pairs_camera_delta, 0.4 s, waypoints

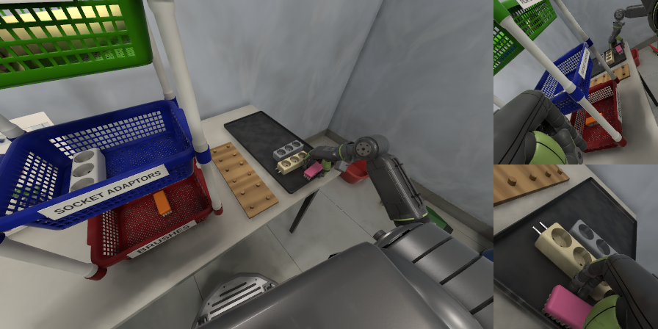R 263 23 650, -2 65 76, -63 -60 49, 45, tips 15 16 124, 24 77 126, 6 75 126, -10 40 66, -21 39 59. L -458 182 91, 19 46 87, -58 76 -28, 0, tips 21 -44 80, 17 -48 124, 6 -44 74, -10 -40 66, -22 -39 59. Base. Head -22 48. Camera 532, 0 -67 -74

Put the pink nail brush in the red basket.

R: position x=+0 y=+0 z=+0 grip=-26 thumb thumb_x=+0 thumb_y=+6 thumb_z=+0 index index_x=+0 index_y=-10 index_z=+0 middle middle_x=+0 middle_y=-10 middle_z=-1 ring ring_x=+0 ring_y=+0 ring_z=+0 little little_x=+0 little_y=+0 little_z=+0 | L: position x=+0 y=+0 z=+0 rotation rx=-0.1 ry=+0.0 rz=-0.1 thumb thumb_x=+1 thumb_y=-1 thumb_z=+0 index index_x=+0 index_y=+0 index_z=+0 middle middle_x=+0 middle_y=+0 middle_z=+0 ring ring_x=+0 ring_y=+0 ring_z=+0 little little_x=+0 little_y=+0 little_z=+0 | base forward=+0 left=+0 turn_left=+0.0
